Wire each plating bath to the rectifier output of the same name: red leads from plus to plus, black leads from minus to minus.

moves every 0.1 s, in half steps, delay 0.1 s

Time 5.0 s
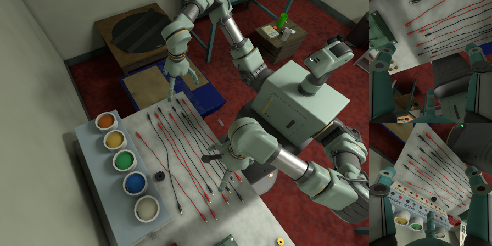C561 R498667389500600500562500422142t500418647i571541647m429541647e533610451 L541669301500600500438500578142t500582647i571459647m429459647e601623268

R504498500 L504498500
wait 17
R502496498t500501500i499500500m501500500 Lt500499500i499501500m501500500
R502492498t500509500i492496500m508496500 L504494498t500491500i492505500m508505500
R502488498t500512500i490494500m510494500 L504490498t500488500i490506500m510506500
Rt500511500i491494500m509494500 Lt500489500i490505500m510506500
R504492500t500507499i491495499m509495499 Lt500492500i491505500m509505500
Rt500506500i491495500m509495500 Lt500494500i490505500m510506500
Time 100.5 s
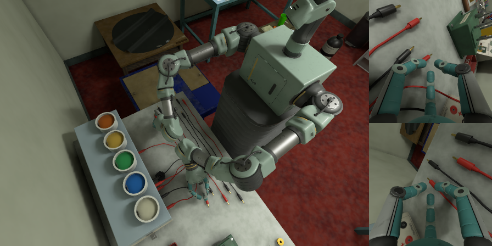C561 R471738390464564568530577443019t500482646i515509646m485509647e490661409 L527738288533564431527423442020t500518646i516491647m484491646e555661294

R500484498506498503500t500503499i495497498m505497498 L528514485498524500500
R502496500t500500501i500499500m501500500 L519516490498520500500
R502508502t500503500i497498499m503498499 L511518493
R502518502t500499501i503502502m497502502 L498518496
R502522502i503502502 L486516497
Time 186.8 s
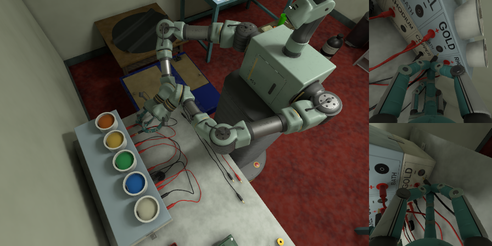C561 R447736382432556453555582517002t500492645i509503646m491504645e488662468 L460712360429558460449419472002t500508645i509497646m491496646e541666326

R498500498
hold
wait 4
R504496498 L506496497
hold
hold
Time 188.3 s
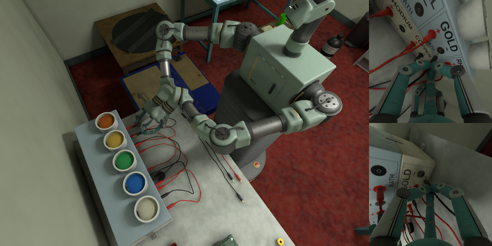C561 R445736381432556453555582517002t500492645i509503646m491504645e488663466 L458714359429558460449418472002t500508645i509497646m491496646e541667326

R487496491 L489498493
R490496495 L492498495
L496496496
R498496498
hold
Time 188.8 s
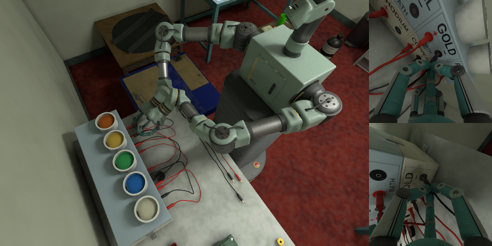C561 R442737379431556453555582517002t500492645i509503646m491504645e487663464 L455714357429558460449418472002t500508645i509497646m491496646e541667326

hold
hold
hold
R502498498495502510500i495499498m505498498 L502498498495500512500t500498499i493501497m505502497
R500498498492504515500t500502499 L500500498490500521500
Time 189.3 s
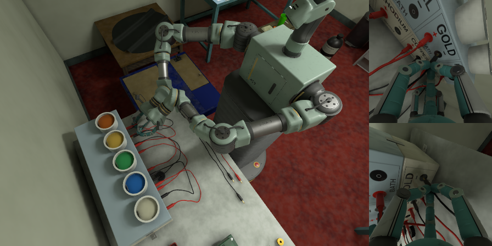C561 R442736379431556453555582517002t500492645i509503646m491504645e487663464 L455714357429558460449418472002t500508645i509497646m491496646e541667326

R498500496492504515500 L496502496488500521500
R493500493495502512500 L493500493
R489498491 L489498489i494502497
R485498490 L485498486
R481496488 L484498484500500502500
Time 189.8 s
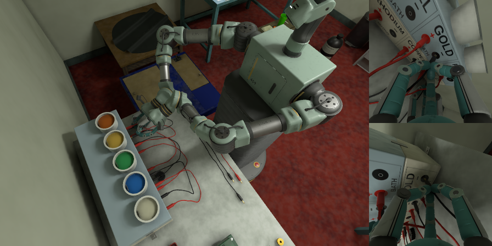C561 R441737378427549452549586513002t500493645i508504646m491504646e488667464 L454714356424549457457413477002t500508645i509496646m491496646e541669327

R479496488 L483496486
R477496486 L480494482
R472494483e493492475 L476494477
R464494480 L471496473
R460494478 L471498473
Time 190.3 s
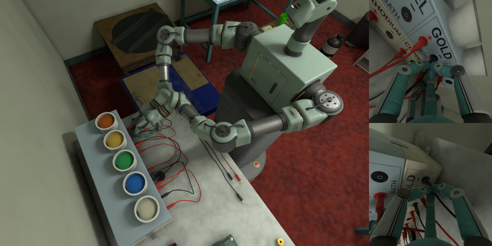C561 R440737378427549452550586513002t500493644i508506645m491506645e488667462 L451714355423548458458412477002t500507645i509495646m491496646e541669328

R460494480 L473498473
R460494480i495495498
R462496480
R464498478 L474504477
hold
